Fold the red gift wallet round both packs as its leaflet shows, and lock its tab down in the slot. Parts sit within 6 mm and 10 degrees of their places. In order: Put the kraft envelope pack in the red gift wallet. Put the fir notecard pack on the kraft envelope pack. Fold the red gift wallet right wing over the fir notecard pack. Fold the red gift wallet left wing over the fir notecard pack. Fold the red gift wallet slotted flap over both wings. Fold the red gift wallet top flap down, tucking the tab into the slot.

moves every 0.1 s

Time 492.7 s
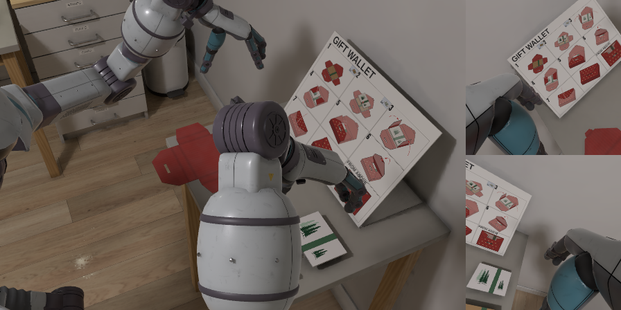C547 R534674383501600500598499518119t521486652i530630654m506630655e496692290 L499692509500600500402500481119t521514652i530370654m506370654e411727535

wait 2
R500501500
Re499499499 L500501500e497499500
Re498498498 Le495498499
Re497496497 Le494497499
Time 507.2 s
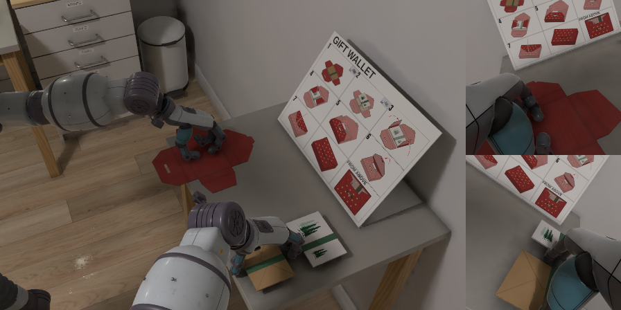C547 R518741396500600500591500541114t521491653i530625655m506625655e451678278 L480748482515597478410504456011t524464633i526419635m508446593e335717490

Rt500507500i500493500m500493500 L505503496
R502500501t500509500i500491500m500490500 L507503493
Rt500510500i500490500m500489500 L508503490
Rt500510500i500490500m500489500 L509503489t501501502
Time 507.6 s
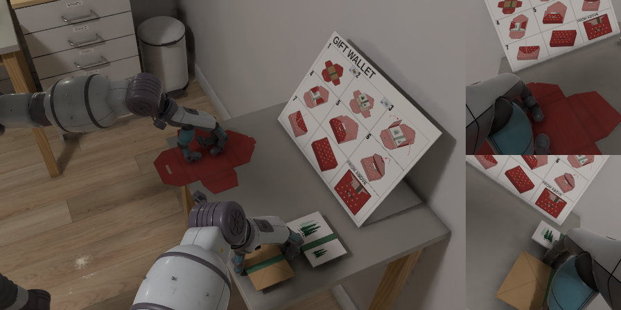C547 R518741396500600500591500541097t521499653i529616655m506617654e451678278 L482748481515597479410504456012t522465634i526419635m508446593e338718488

Ri500496500m500495500 L509504489
Rt500503500i500501500m500501500 L508504489t502502501
Rt500507501i500499501m500501500 L508504489
Rt500509501i500496501m500498500 L508503490t503502501
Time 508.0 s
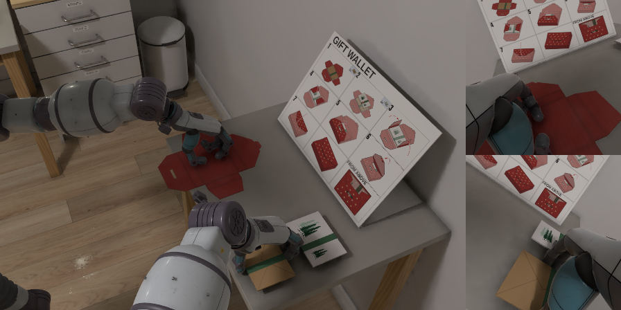C547 R518740396500600500591500541091t522503653i529613655m506614655e451678278 L485748477515597479410504456011t523464634i526419635m508446593e341719486

Rt500507501 L507503491
Rt500508500i500493500m500495500 L506503493
L504503494
Ri500494500
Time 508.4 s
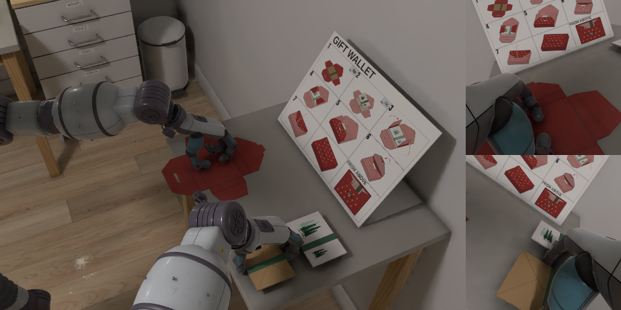C547 R518740396500600500591500541089t522503653i529612655m506613655e451678278 L488748474515597479410504456012t524465633i526419635m508446593e344720484

Ri500495500
hold
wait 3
R499501500 Lt500502501
hold
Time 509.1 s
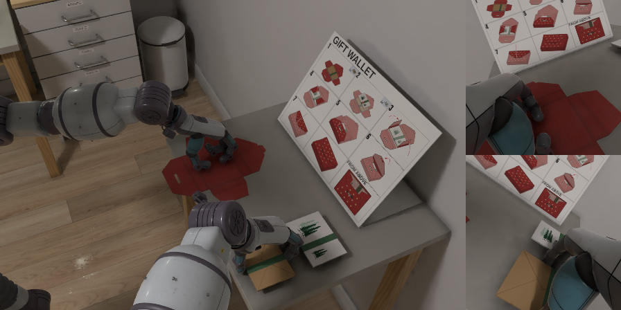C547 R518741396500600500591500541089t522503653i530612655m506613655e451678278 L488748473515597479410504456012t525465633i526419635m508446593e344720484

hold
hold
R500491500 L500498499
R499483503 L500492500
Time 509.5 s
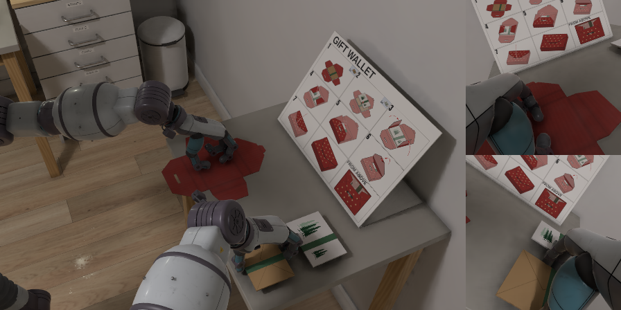C547 R518739396500600500591500541089t522503653i530612655m506613655e451678278 L488748473514597478410504456013t524466634i526419635m508446593e344720484

R493479521500499500500e510495512 L500482503502499500500
R485484540e514501528 L497474508503499501500t500499500
R480489554e515508541 L490473521504500503500t500499499
R479494557e512512546 L483476536503500503500
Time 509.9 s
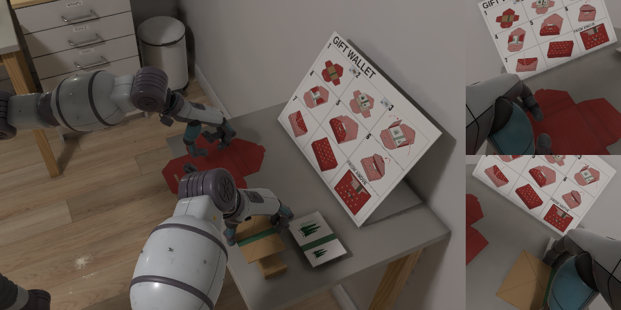C547 R512733411500600500591500542089t522503653i530612655m506613655e456678287 L485738478513598483410504456013t525465634i526419635m508446593e345718488

R478497558500499500500e510512548 L479481545503500503500
R478497557e508511549 L478483546503500503500
R479499556e507510550 L478484546504500503500
R480500555e505509551 L478485546504500503500
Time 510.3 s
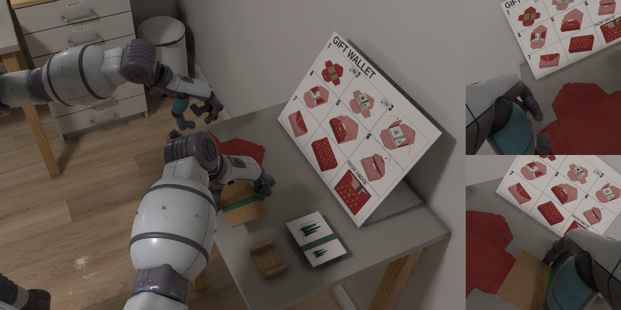C547 R503732434500600500590500543089t522503653i530612655m506613655e459683306 L476731497510599488410503456012t525465633i526419635m508446593e338711499

R479500556e503508552 L478486546504500503500
R479500556500499500500e501507552 L478487547504500504500
R478501556e499506553 L478488547504500504500
R479502555e497504552 L479487546504500503500
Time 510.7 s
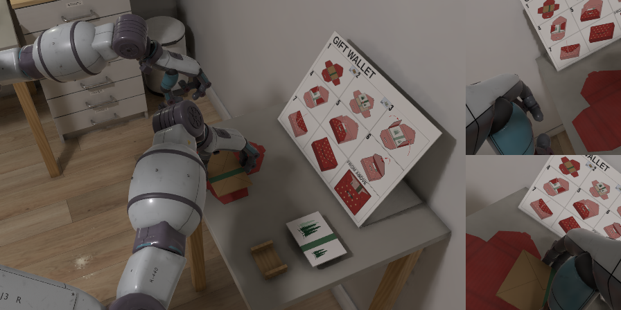C547 R495732456499600500590501543089t522503653i530612655m506613655e459686327 L467725516505600493410501456012t525465633i526419635m508446593e330702510

R481504550e495503548 L481488542504500503500
R484507542500499499500e494503540 L482489536504500503500
R489512527 L486492528504500503500
R494515514 L490494521504499503500
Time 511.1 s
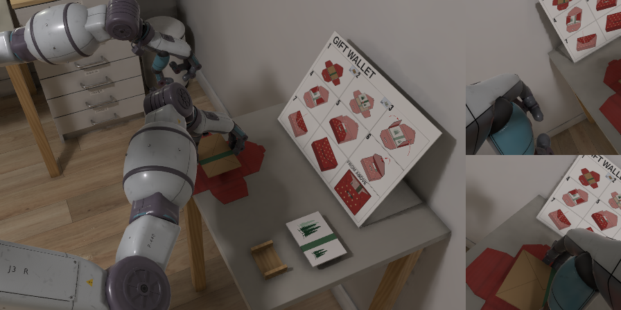C547 R489735471500600499590500544089t522503653i530612655m506613655e457687344 L461722528502600498410501456012t525465633i526419635m508446593e324694517

R499512503 L495497511
R501505500
L500500500
hold
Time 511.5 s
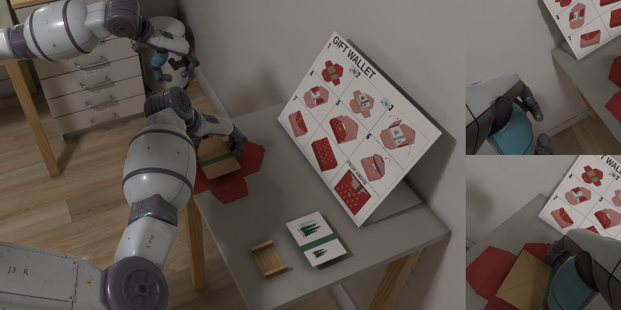C547 R489738471500600500590500544089t522503653i530612655m506613655e456688345 L459721531500600500410500455012t525465633i526419635m508446593e324693518

hold
R500507500
R501514500
R501517499
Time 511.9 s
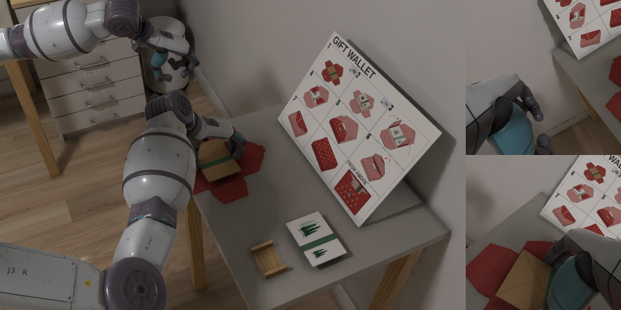C547 R489742472500600500590500544089t522503653i530612655m506613655e455689345 L459721531500600500410500455012t525465633i526419635m508446593e324693518

R500512500
R500506500
hold
hold
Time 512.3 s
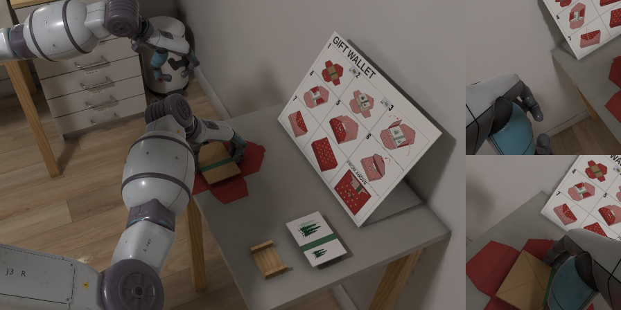C547 R489743472501600500590499544089t522503653i530612655m505613654e454690345 L459721531500600500410500455012t525465633i526419635m508446593e324693518

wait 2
R500501500t500505500i500498500m500499500
R500500500t500501500i500501500m500500501
Rt500499500m500501500
R501500500
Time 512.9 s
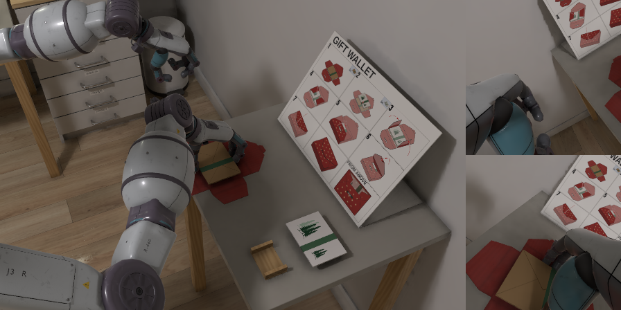C547 R489743472501600500590499544091t521502653i530613655m505613654e454690344 L459721531500600500410500455012t525465633i526419635m508446593e324693518

R501499500t500499500i500501500m500501500
R501497500t500499500m500502500
R500493500t500495500i500505500m500506500e504495499
R501487499t500492500i500508500m500508500e506493499
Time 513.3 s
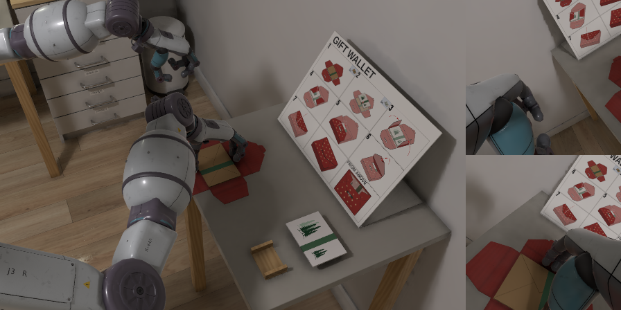C547 R489742472500600500590500544096t521499653i530615655m505616654e454690344 L459721531500600500410500455012t525465633i526419635m508446593e324693518

R504476496t500491500m500510500e509490496
R509470490i500506500e510488491
R522473478i500504500e512487480
R533484466e512489470
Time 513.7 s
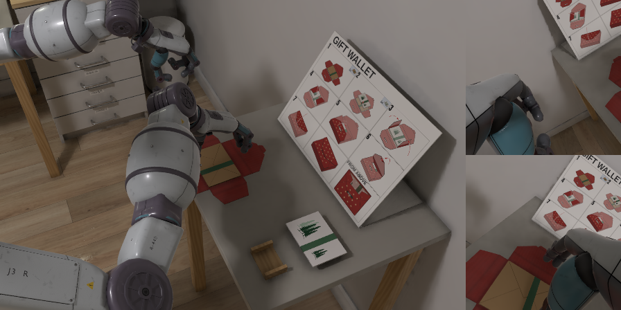C547 R493731468501600500590499544115t521490653i530625655m505625654e459685341 L459720531500600500410500455012t525465633i526419635m508446593e324693518

R540494457500501501500e510491463
R541497457e508491463
R542496458e507489465
R540500458e505491466
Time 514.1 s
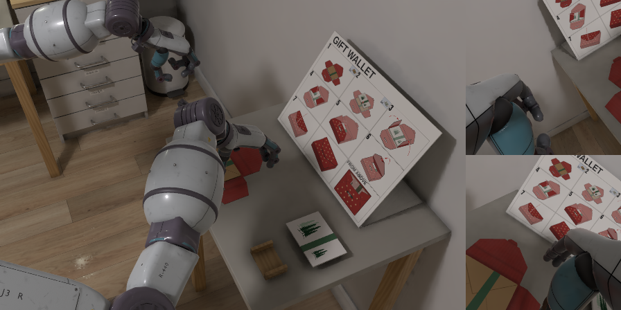C547 R509729451500600500590500543115t521490653i530626655m505626654e462681326 L459720531500600500410500455012t525465633i526419635m508446593e324693518

R540501457500501500500e504491467
R541500457e504490469
R541501457500501500500e503490471
R541502457e502490473
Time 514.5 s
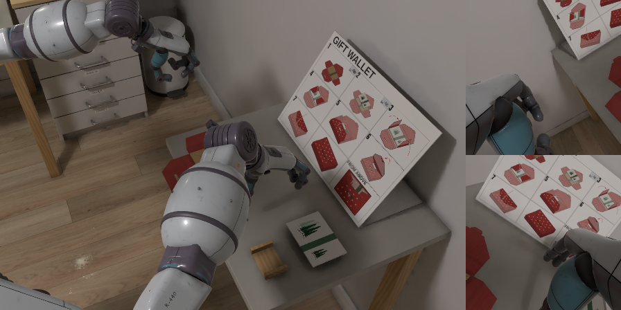C547 R524729436500600500590500543115t521490653i530626655m505626654e464677314 L459721531500600500410500455012t525465633i526419635m508446593e324693518

R541501458e502490475
R540500458500501500500e502489477
R536503462e501492480
R532502467e501493484
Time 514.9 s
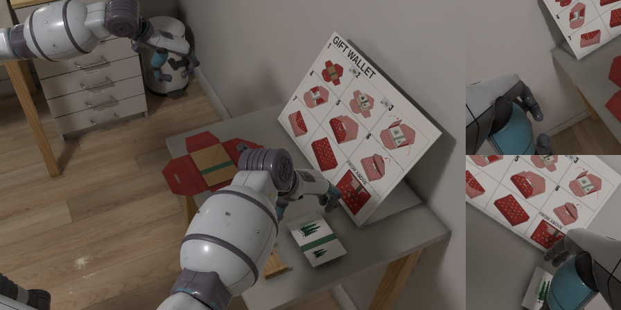C547 R542730418500600500591500542115t521490653i530626655m505626654e465673304 L459721531500600500410500455012t525465633i526419635m508446593e324693518

R524504475e500495489
R516505483
R508504492
R502503498500501500500
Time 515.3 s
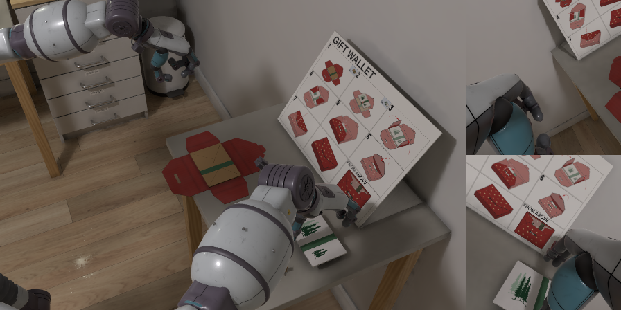C547 R549731410500600500591500542115t521490653i530626655m505626654e465672301 L459721531500600500410500455012t525465633i526419635m508446593e324693518

R500501500
hold
hold
hold
R500507500
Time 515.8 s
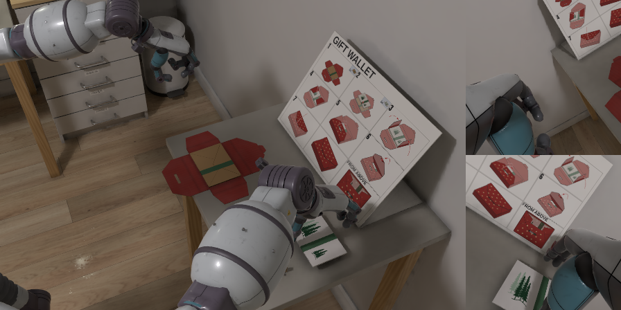C547 R549732410500600500591500541115t521490653i530626655m505626654e465672301 L459721531500600500410500455012t525465633i526419635m508446593e324693518

R499513500
R499519500
R499518500
R499517500
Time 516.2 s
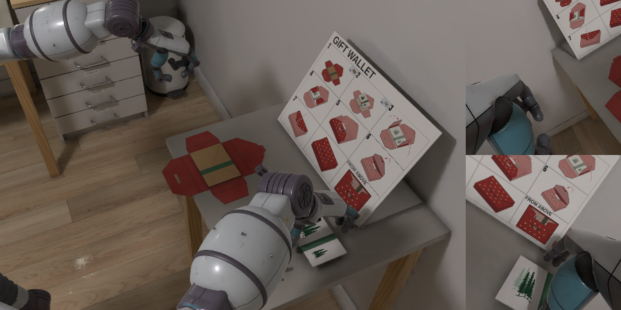C547 R549738410500600500591500541115t521490653i530626655m505626654e464675302 L459721531500600500410500455012t525465633i526419635m508446593e324693518

R500513500
R500506500
R500502500
hold
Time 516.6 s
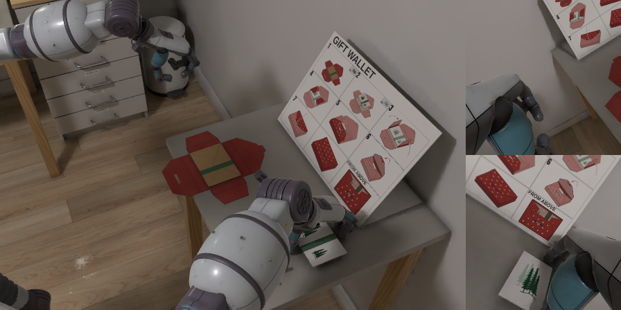C547 R549741410500600500591500541115t521490653i530626655m505626654e463676303 L459721531500600500410500455012t525465633i526419635m508446593e324693518

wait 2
Rt500504500i500496500m500496500
Rt500508500i500493500m500492500
Rt500510500i500491500m500490500
Rt500511500i500490500m500489500
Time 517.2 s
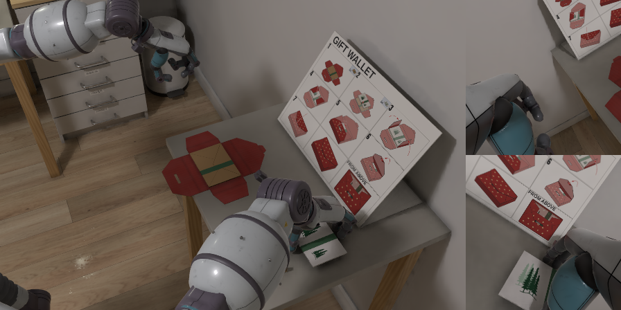C547 R549741410500600500591500541100t522498653i530618655m505618654e463676303 L459721531500600500410500455012t525465633i526419635m508446593e324693518

Rt500511500i500490500m500489500
Rt500505500i500491500m500495500
Rt500501500i500501500m501500500
Rt500505500i501500500m500499500
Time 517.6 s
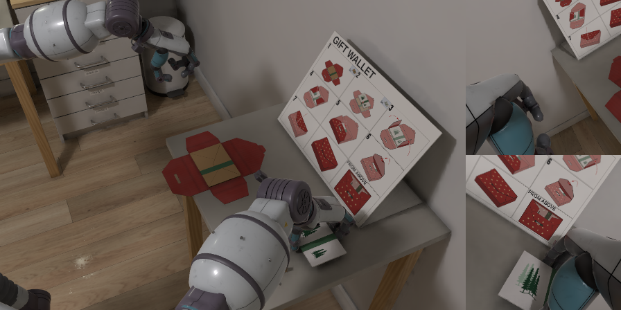C547 R549741410500600500591500541087t522504653i530610655m506611654e463676303 L459721531500600500410500455012t525465633i526419635m508446593e324693518

Rt500509500i500498500m500498500
Rt500511500i500494500m500497500
Rm500496500
Rt500510500i500493500m500494500
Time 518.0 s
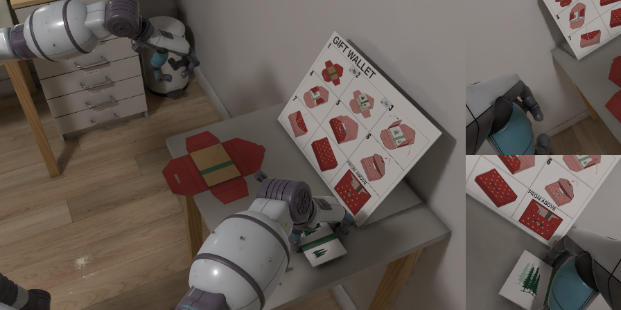C547 R549741410500600500591500541085t522506653i530611655m506611654e463676303 L459721531500600500410500455012t525465633i526419635m508446593e324693518

hold
hold
R500491500
R498483502500499500500
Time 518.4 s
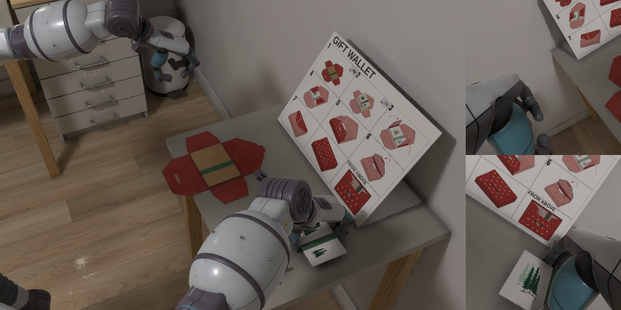C547 R549739410500600500591500541084t522506653i530610654m506610654e463676303 L459721531500600500410500455012t525465633i526419635m508446593e324693518

R487479514e504494501
R473484528e503499508
R463489539e501505515
R461493541e500508519
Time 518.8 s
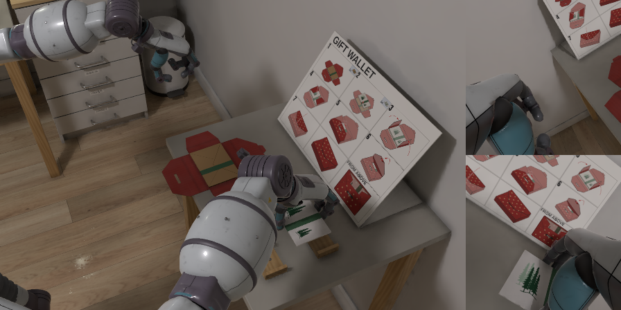C547 R540733419500600500591500542084t522506653i530610654m506610654e464675305 L459721531500600500410500455012t525465633i526419635m508446593e324693518

R462496541e499509522
R462498540500499500500e498509524
R462499540e498509526
R461499540e497509527
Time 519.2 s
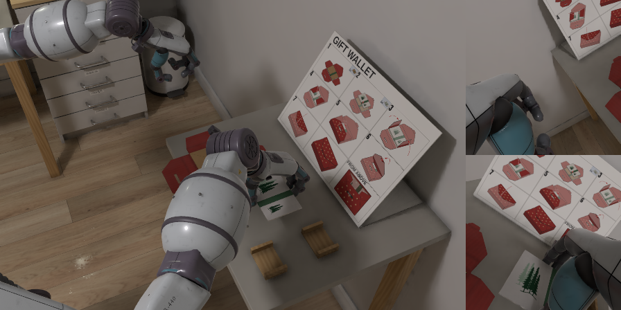C547 R523732437500600500591500542084t522506653i530610654m506610654e463679314 L459720531500600500410500455012t525465633i526419635m508446593e324693518

R461500540e497510529
R461500540e496509531
R461500540e495509532 L500500500
R462500540e494508533
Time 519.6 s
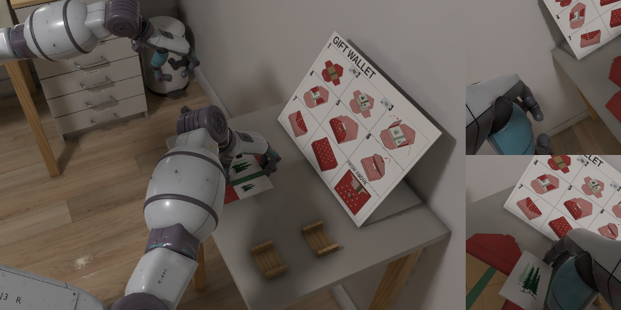C547 R507732453500600500591500542084t522506653i530610654m506610654e461683326 L459721531500600500410500455012t525465633i526419635m508446593e324693518

R462501540500499500500e494508534
R462502540e493508535
R465504536e491508533
R471506530e491507528
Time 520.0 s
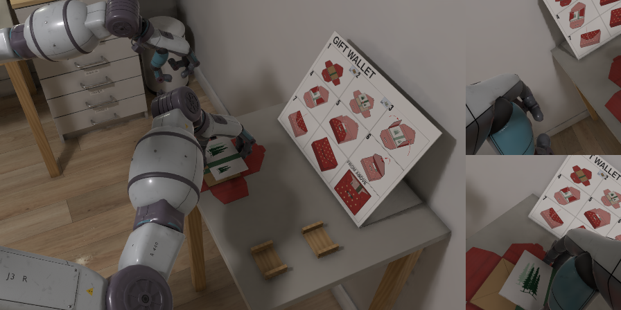C547 R494733466500600500590500543084t522506653i530610654m506610654e458686340 L459721531500600500410500455012t525465633i526419635m508446593e324693518

R481512519
R491516509500499500500
R498511502
R500504500
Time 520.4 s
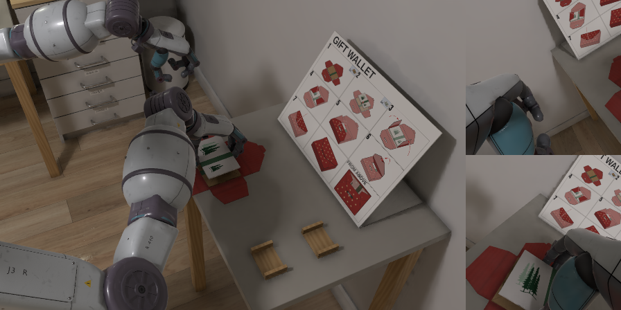C547 R489738471500600500590500544084t522506653i530610654m506610654e455689344 L459721531500600500410500455012t525465633i526419635m508446593e324693518

hold
hold
hold
R501506501
R501512501500499500500
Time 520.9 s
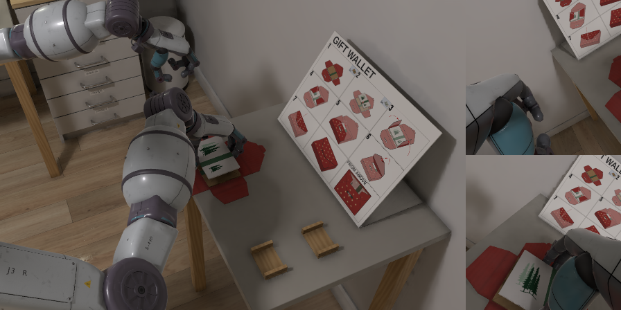C547 R489739472500600500590500544084t522506653i530610654m506610654e455689344 L459721531500600500410500455012t525465633i526419635m508446593e324693518

R501514501
R501509500
R500504500
R500502500
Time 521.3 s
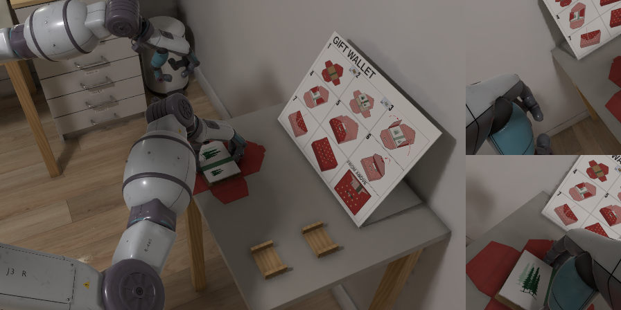C547 R489743472500600500589500545084t522506653i530610654m506610654e454690344 L459721531500600500410500455012t525465633i526419635m508446593e324693518

hold
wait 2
Rt500506500i500497500m500498500
Rt500501500i500500501m500500501
Rt500499500i500501500m500501500
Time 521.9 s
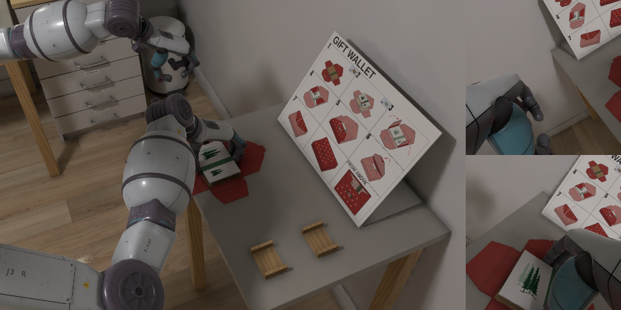C547 R489743472500600500589499545085t522505653i530610655m505610654e454690344 L459721531500600500410500455012t525465633i526419635m508446593e324693518

Ri500501500
Rt500499500m500502500
Ri500501500m500502500
Rt500495500i500505500m500507500
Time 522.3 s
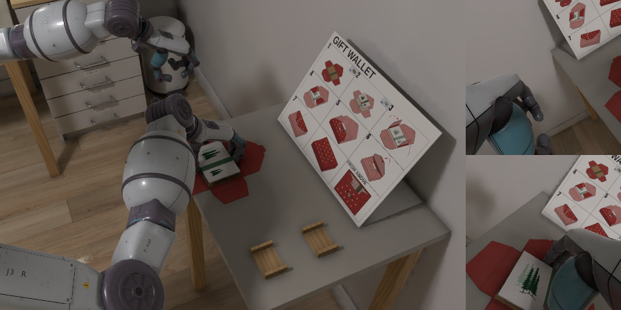C547 R489743472500600500589500545088t522503653i530611655m505611654e454690344 L459721531500600500410500455012t525465633i526419635m508446593e324693518

Rt500492500i500508500m500511500
R500500500t500490500i500510500m500516500
Rt500492500m500517499
Ri500506500m501514499
